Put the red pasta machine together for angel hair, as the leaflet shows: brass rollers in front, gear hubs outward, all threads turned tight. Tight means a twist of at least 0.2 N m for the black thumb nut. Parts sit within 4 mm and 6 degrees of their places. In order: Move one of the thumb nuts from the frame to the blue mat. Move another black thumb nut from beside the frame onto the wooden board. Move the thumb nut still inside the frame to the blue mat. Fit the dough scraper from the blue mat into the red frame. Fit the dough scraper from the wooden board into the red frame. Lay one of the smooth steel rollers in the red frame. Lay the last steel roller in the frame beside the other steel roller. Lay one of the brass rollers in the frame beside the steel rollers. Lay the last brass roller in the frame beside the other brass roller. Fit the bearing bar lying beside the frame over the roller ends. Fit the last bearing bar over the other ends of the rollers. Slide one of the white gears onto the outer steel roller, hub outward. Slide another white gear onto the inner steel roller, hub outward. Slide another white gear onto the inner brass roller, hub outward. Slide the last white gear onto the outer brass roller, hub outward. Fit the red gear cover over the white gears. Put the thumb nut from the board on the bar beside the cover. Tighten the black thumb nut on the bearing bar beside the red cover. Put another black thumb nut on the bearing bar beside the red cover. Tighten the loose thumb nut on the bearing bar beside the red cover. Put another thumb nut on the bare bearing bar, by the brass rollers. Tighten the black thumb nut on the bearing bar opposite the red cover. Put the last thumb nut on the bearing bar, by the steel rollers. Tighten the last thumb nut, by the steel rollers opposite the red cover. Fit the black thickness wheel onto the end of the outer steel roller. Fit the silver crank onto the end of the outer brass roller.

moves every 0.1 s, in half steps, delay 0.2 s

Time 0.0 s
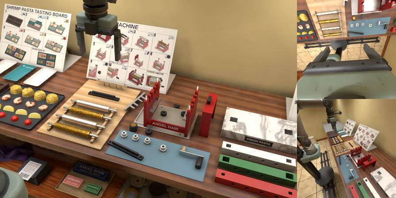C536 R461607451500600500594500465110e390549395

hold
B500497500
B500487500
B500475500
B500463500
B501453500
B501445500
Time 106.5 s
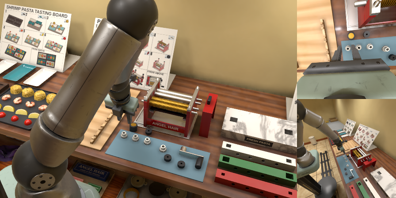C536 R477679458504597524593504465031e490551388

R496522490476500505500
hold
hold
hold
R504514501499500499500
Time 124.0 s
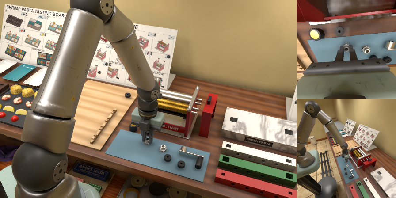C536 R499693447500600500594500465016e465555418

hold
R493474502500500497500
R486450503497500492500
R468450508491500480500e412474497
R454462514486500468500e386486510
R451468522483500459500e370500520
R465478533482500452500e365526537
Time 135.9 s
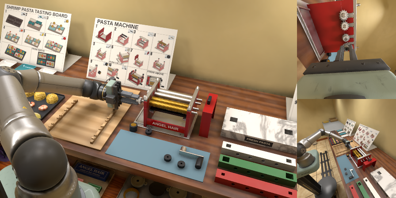C536 R491670481594500466500400500016e386624440

R510500496
R510500496
R511500497
R511500497
R510502496
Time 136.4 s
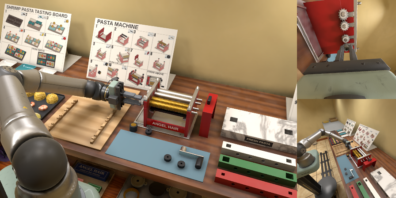C536 R493670479594500466500400500016e387624440

R510500496
R508500497
hold
hold
R501500499500500500511
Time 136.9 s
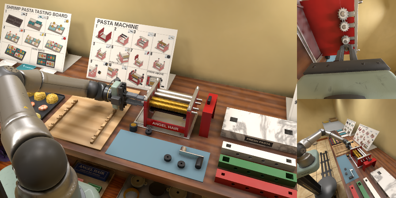C536 R496670479594500466500400500016e388624441

hold
hold
hold
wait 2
R478494509
R457478517
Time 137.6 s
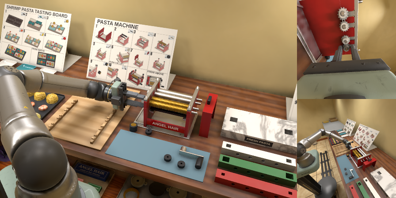C536 R496670478594500466500400500027e388624441

R466440512
R496406504504502501504
R528402494521510509500
R556422487540520519506
R584462481557530527500
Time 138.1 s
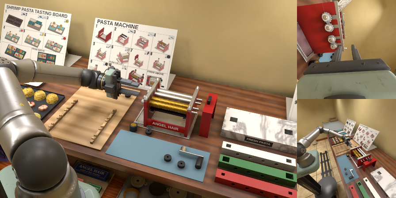C536 R491655481594503465502400497031e385615438

R601496480573536533507
R610512483580538535500e619410514
R609514484582538536506e627412502
R606516487580540538500
R604516492576542539503
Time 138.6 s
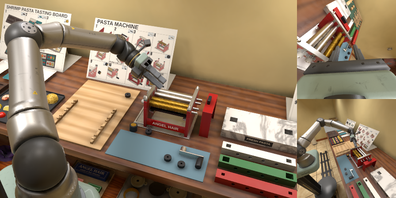C536 R516649476572554456517426435050e409589443

R604518492569548541500
R602518492562554542500
R596520492552556544500
R585520492544554544500
R565518495531542537500
